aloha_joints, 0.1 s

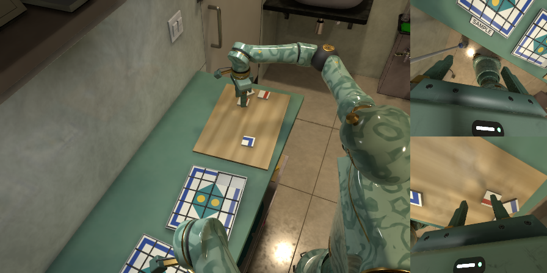R joints 118 78 -98 90 -126 117 -52, 490 -506 914, 0 1 -100, 42 -91 -1, 52. L joints 151 48 -111 102 163 -121 93, 476 250 1087, 1 0 -100, 1 -100 0, 110. Torso joints 203. Base. Camera 391 454 1801, 17 -64 -75, -98 -18 -8
[2.635, 0.837, -1.935, 1.785, 2.850, -2.113, 1.626, 1.00, 2.057, 1.356, -1.713, 1.573, -2.195, 2.034, -0.902, 0.47, 0.203, 0.000, 0.000, 0.000]

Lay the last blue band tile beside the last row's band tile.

[2.636, 0.836, -1.935, 1.785, 2.850, -2.113, 1.626, 1.00, 2.056, 1.398, -1.726, 1.455, -2.213, 2.018, -1.142, 0.47, 0.203, 0.000, 0.000, 0.000]
